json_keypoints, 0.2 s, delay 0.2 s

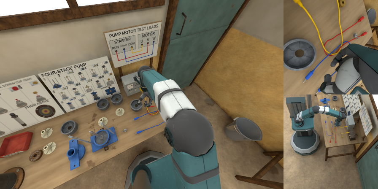R 65 503 97, -62 -37 -69, 77 -16 -61, 14, tips 18 26 106, 18 67 108, 7 44 74. Base. Head 70 56. Camera -36 240 667, 19 52 -83, 94 -34 0
{"arm": {"points": [140.3, 548.0, 179.8, 52.1, 505.8, 108.0, 78.8, 500.2, 86.9], "thumb": [17.6, 26.2, 106.2], "index": [17.5, 67.3, 107.5], "middle": [6.6, 44.0, 73.6]}, "base": [0.0, 0.0, 0.000], "head": [1.222, 0.981]}

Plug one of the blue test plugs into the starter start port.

{"arm": {"points": [83.2, 507.0, 172.1, 11.5, 489.1, 76.0, 35.7, 465.5, 68.5], "thumb": [17.6, 26.0, 106.2], "index": [17.6, 67.4, 107.5], "middle": [6.6, 44.0, 73.7]}, "base": [-0.1, 0.0, 0.000]}
